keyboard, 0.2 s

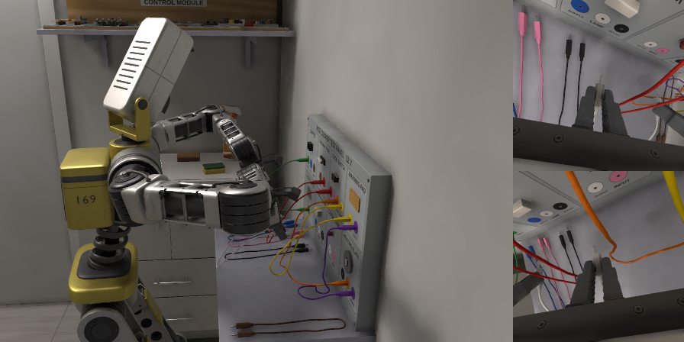R 73 548 1096, 39 85 35, 9 34 -93, 11. L 61 549 1226, 46 85 -26, 11 -35 -93, 11. Base. Camera 685, 0 32 95, 100 -1 0

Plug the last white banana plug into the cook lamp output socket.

R> d41 f12 w4 i4 e2 l5 x11 L> d41 f12 w5 k2 q2 l6 x11
